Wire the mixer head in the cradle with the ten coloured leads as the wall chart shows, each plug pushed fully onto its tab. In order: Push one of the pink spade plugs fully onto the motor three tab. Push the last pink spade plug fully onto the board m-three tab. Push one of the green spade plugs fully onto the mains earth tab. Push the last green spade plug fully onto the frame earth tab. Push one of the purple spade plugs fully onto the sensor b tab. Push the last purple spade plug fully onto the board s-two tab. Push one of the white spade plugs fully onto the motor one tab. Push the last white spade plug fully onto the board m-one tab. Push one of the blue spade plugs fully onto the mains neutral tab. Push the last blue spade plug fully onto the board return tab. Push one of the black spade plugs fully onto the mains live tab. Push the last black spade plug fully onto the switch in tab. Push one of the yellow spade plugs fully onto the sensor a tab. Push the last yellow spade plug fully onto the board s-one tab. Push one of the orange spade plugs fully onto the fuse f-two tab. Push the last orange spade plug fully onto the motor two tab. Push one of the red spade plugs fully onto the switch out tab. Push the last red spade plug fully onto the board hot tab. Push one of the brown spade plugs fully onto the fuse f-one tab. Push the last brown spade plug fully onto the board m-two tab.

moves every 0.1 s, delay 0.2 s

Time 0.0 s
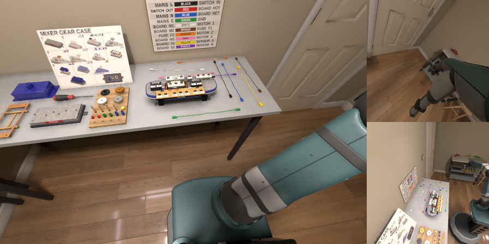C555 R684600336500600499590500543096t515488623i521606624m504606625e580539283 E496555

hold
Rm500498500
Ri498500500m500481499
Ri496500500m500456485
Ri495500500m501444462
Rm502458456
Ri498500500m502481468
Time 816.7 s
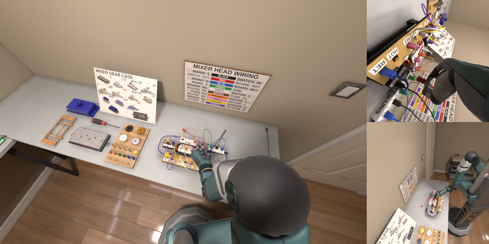C558 R530674320548549572416502555000t517543607i519555608m506546562e531556258 E582558

hold
hold
hold
hold
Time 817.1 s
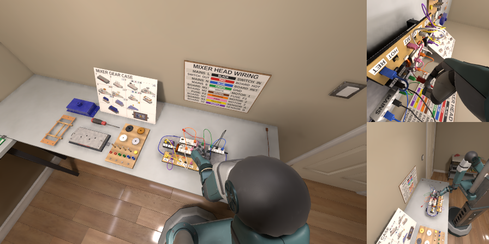C558 R530674320548549572416502555000t517543607i519555608m506546562e531556258 E582558

hold
hold
hold
R498492505
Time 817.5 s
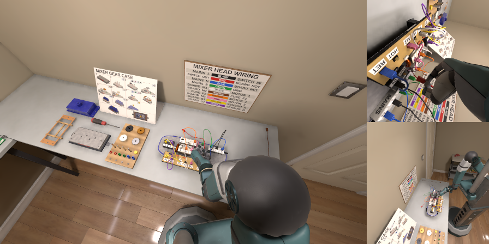C558 R530674320548549572416502555000t517543607i519555608m506546562e531556258 E582558

R495484512500499500500
R489479521500498500500
R484477528500498501500
R480480533500497501500
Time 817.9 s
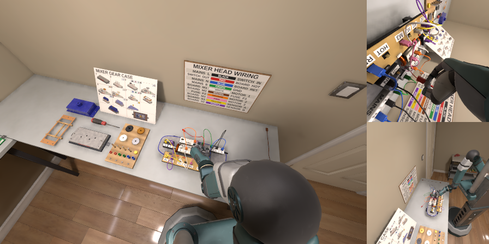C558 R529669324548549573416502554000t517543607i519555608m506546562e531553256 E582558

R479485532500497501500
R481488528500497501500
R484490523
R488493516
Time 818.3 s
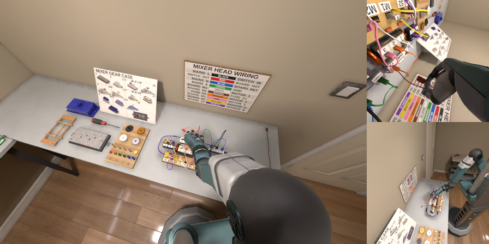C558 R521662337545550574414501551000t517543607i519555608m506546562e529550252 E582558

R491495511500499500500
R495497506
hold
R499500499
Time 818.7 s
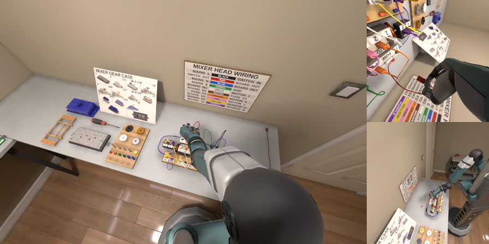C558 R516659344543550575413501549000t517543607i519555608m506546562e528551252 E582558

hold
hold
hold
hold
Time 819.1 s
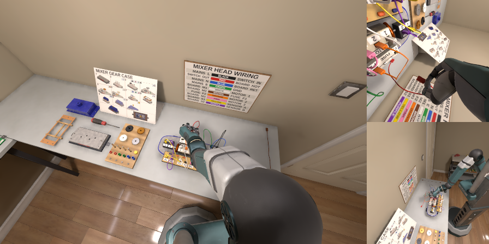C558 R516659344543550575413501549000t517543607i519555608m506546562e528551252 E582558

B495500494
B485500484
B473501472
B463501462
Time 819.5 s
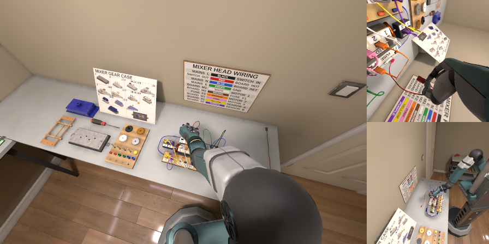C558 R516659344543550575413501549000t517543607i519555608m506546562e527551252 E582558

R500500500 B455502453
B447503444
B440503437
R500499500 B435504434
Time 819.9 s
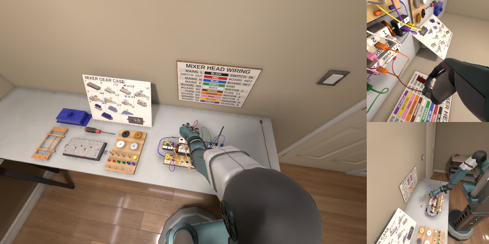C558 R516659344543550575413501549000t517543607i519555608m506546562e529551253 E582558

B433504429
R501500500 B432505428
B433505430
B435504433
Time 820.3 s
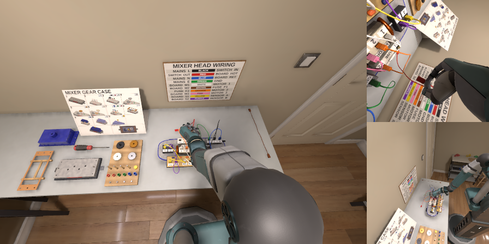C558 R516659344543550575413501549000t517543607i519555608m506546562e530551253 E582558

B439504439
B445503443
B453503451
R500500500 B462502461
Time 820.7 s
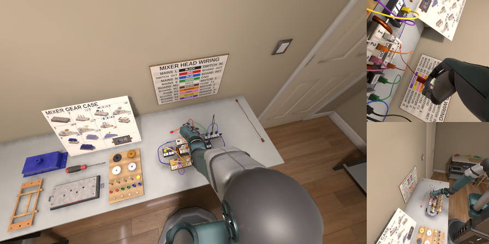C558 R517659344543550575413501549000t517543607i519555608m506546562e530551253 E582558

B471501472
B482501483
R500500500 B493501492
R501500500
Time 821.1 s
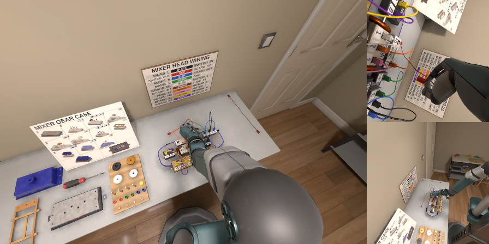C558 R516659344543550575413501549000t517543607i519555608m506546562e529551252 E582558

hold
hold
hold
hold
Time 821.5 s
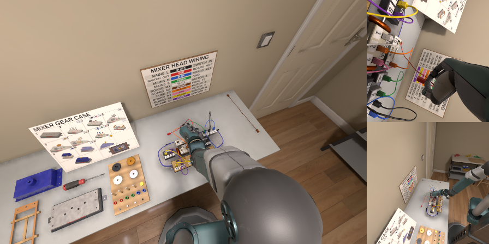C558 R516659344543550575413501549000t517543607i519555608m506546562e528551252 E582558

hold
hold
hold
R501501499 B500500500
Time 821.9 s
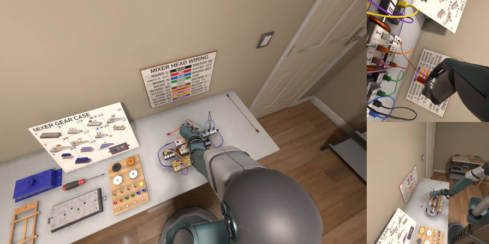C558 R516659344543550575413501549000t517543607i519555608m506546562e528551252 E582558

R508505496500501499500
R516510493499502497500
R524515490499502496500
R528520489499503496500
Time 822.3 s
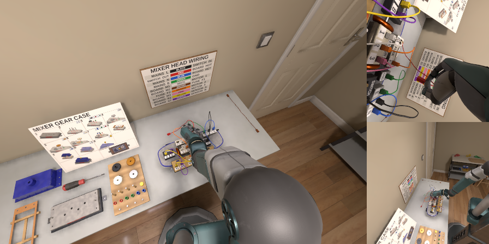C558 R519661342545550574413503550000t517543607i519555608m506546562e529551253 E582558

R525522490499503497500
R520521492499503498500
R513517495
R508513497500501499500
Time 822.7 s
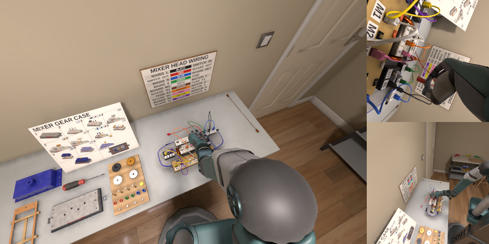C558 R528669338549549572416507553000t517543607i519555608m506546562e531554256 E582558

R504507499
hold
hold
hold
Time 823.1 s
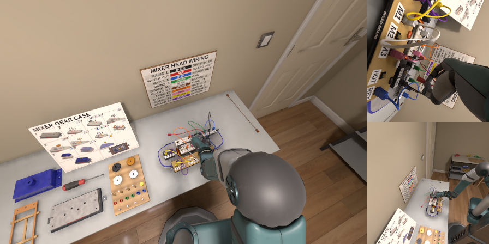C558 R531674337551548571416508554000t517543607i519555608m506546562e532558260 E582558

hold
hold
hold
hold
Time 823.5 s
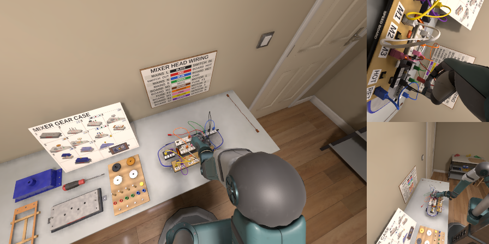C558 R531674337551548571416508554000t517543607i519555608m506546562e532558260 E582558

hold
hold
R500504498504500500500
R500509497508499499500
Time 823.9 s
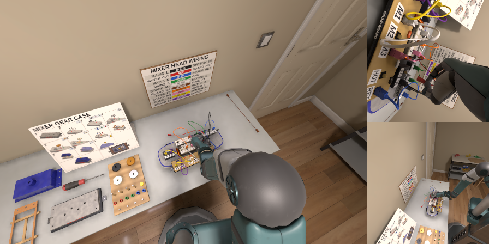C558 R531673337551548571416508554000t517543607i519555608m506546562e532558260 E582558

R499513498507499499500
R499514499504499499500
R500511499
R500507500501500500500
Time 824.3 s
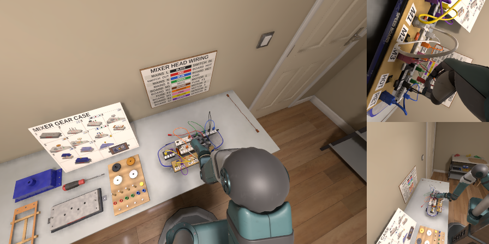C558 R531677337551542575416504554000t517543607i519555608m506546562e532563264 E582558

hold
R500501499
R500500499
hold
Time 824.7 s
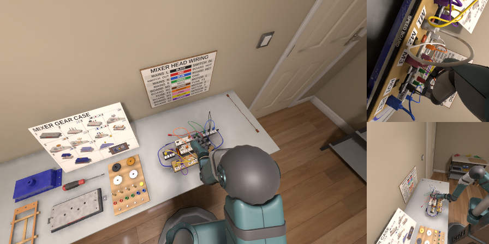C558 R531680337551541576416504554000t517543607i519555608m506546562e532567267 E582558

hold
hold
R501501500
hold
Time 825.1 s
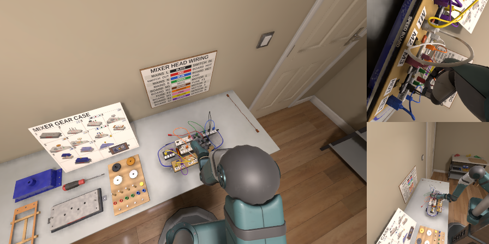C558 R531680337551541576416504554000t517543607i519555608m506546562e531567267 E582558

R501501500
hold
R500503499
R500505499
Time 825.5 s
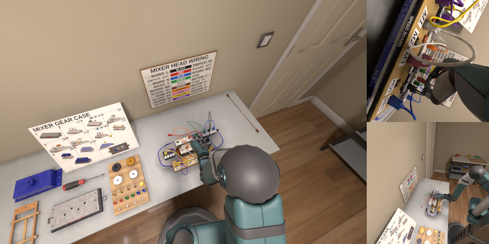C558 R531680337551541576416504554000t517543607i519555608m506546562e532567267 E582558

R500506500
R500505500
R500503500
Rt503517488i503485490
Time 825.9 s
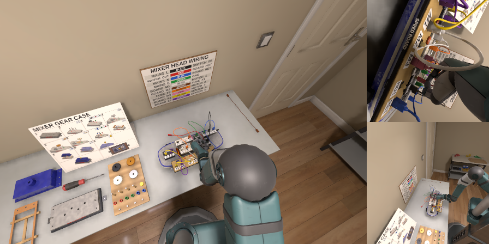C558 R531682337551541576416504554000t517543607i519555608m506546562e532569268 E582558

Rt504519485i504482487
Rt504522483i505480485
Rt505524480i505478483
Rt505526478i506476481
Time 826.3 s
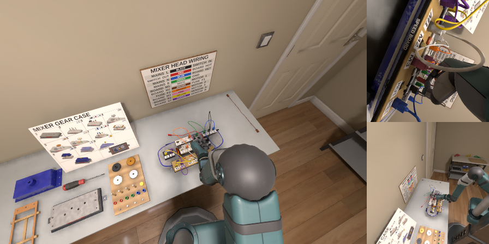C558 R531682337551541576416504554000t518543607i519555608m506546562e531569268 E582558

Rt506527476i506476479
R500501500
R499501499
hold
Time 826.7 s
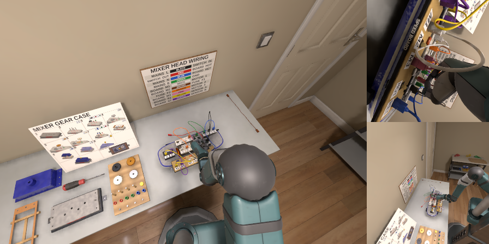C558 R531683337551541576416504554000t518544607i519555608m506546562e531569268 E582558

hold
R502501501
R503501502
hold
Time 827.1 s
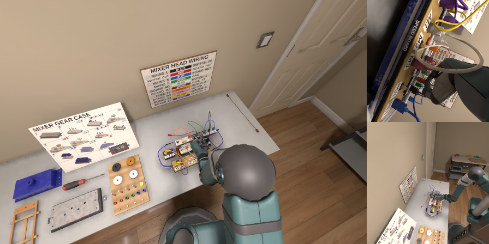C558 R531682337551541576416504554000t518544607i519555608m506546562e531569268 E582558

R501501500500500500500
R499501499
R498501499
R498501499
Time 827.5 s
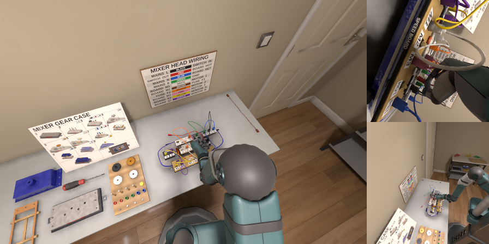C558 R532682337551541576416504554000t518544607i519555608m506546562e532569268 E582558

R499501499500500500500
R502502500
R503502501
R503502501
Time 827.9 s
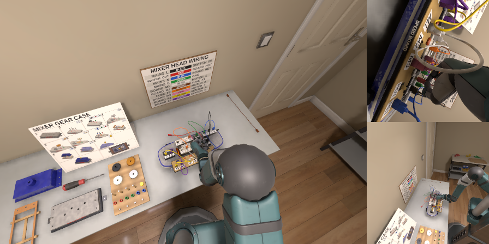C558 R531683337551541576416504554000t518544607i519555608m506546562e531569268 E582558

hold
R500501500
R499501500
hold
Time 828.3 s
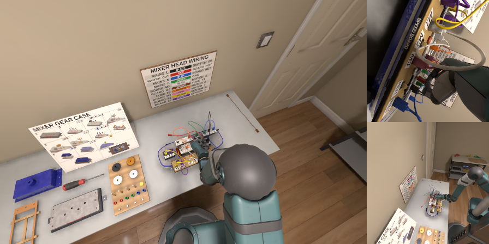C558 R532683337551541576416504554000t518544607i519555608m506546562e532569268 E582558

hold
R500503500
R500505500
R500506500
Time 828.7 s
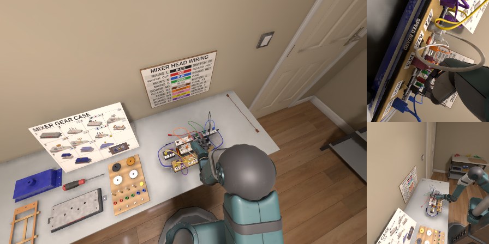C558 R532683337551541576416504554000t518544607i519555608m506546562e532569268 E582558

R501508500
hold
R501508500
hold
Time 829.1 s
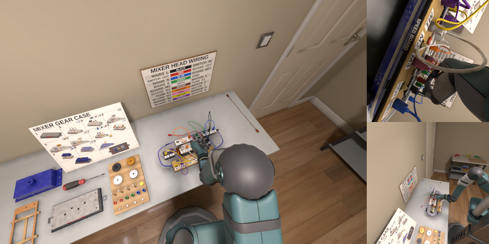C558 R531683337551540576416503554000t517544607i519555608m506546562e531570269 E582558

hold
R500508500
R499508499
hold
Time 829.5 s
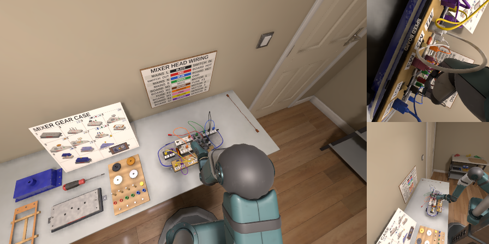C558 R531683338551540576416503554000t517544607i519555608m506546562e531570269 E582558

R501507500
R503506501
R504506501
R503506501
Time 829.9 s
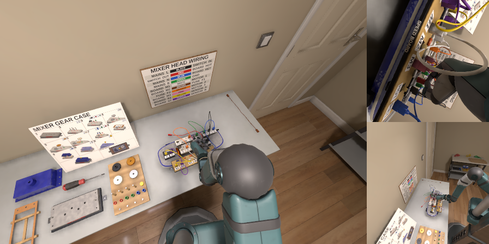C558 R531683337551540576416503554000t517544607i519555608m506546562e531570269 E582558

hold
R500506499
R498505498
hold
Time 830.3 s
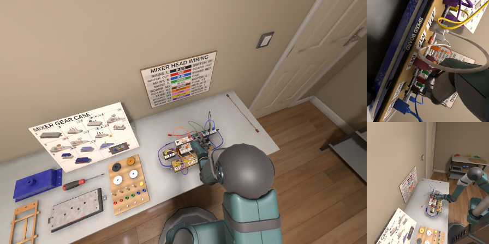C558 R532683338551540576416503554000t517544607i519555608m506546562e532570269 E582558

R500505499
R502505500
R504505501
hold
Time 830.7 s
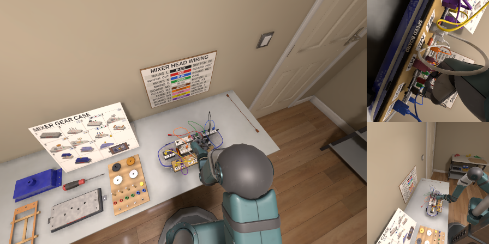C558 R531683337551540576416503554000t517544607i519555608m506546562e531570269 E582558

hold
R500505499
hold
hold
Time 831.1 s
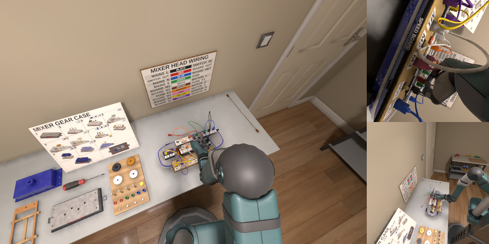C558 R532683337551540576416503554000t517544607i519555608m506546562e532570269 E582558

hold
R501507499
R501509499
R501511499
R501512499
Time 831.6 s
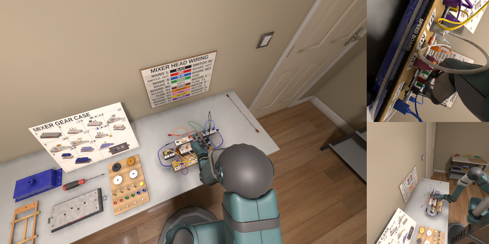C558 R532683338551540576416503554000t517544607i519555608m506546562e532570269 E582558

R501514499
R501512499
hold
hold
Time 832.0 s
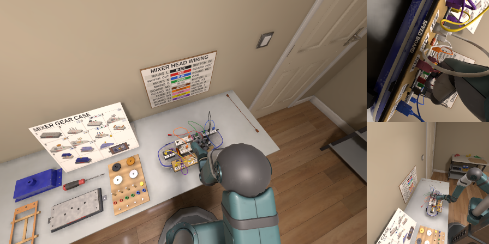C558 R531685338551540576416503554000t517544607i519555608m506546562e531572271 E582558

R502515499
R502517499
hold
hold
R501511499
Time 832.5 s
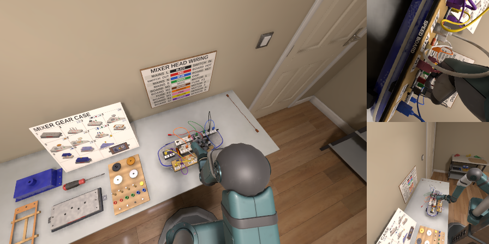C558 R531685338551540577416502554000t517544607i519555608m506546562e531573271 E582558

R501505500
R501500500
R501497500
R501497500
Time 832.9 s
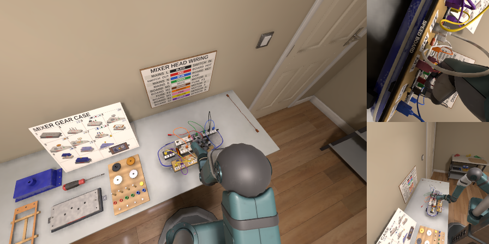C558 R531684337551541576416503554000t517544607i519555608m506546562e531571269 E582558

Rt506525478i506477481
R500499500
R500500500t506527477i506476480
hold
R500500499
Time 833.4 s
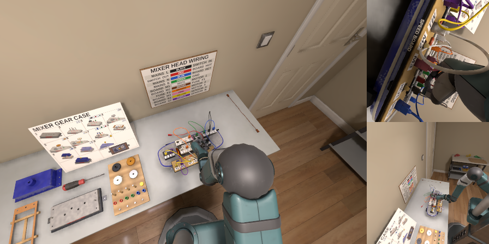C558 R532684337551541576416504554000t517544607i519554608m506546562e531570269 E582558

hold
Rt506527476i506475479
Rt506526477i506476480
Rt504519484i504482486m500499503
Rt501501494i501496495m500499506
Rt500488500i499507499m500498509
Rt500487500i498510500m500499506
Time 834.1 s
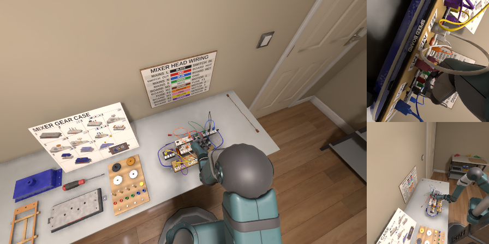C558 R532684337551541576416504554000t517543607i519555608m506545564e531571269 E582558

Rt500487501i498511501m500500503
Rt500494500i499508501m500500502
Rt500499500m500500502
R500499499m500500503
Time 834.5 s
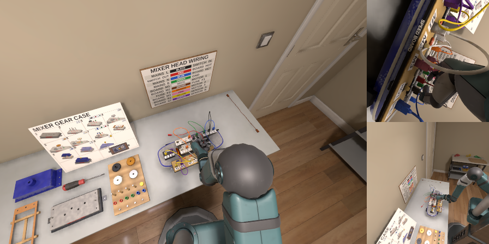C558 R531684337551541576416504554009t517530606i518564607m506544571e531570269 E582558

R498494496
R495487493500499500500i500499500
R496476493i500498500
R498467495499500502500i500497500
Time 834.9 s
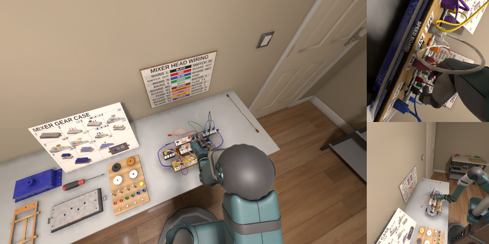C558 R530681335550541576416504553010t517530607i517567608m506544574e531568267 E582558

R498460497494504510500i500497500
R496458498489508519500
R493463500487511524500i500499500
R490471502486513526500
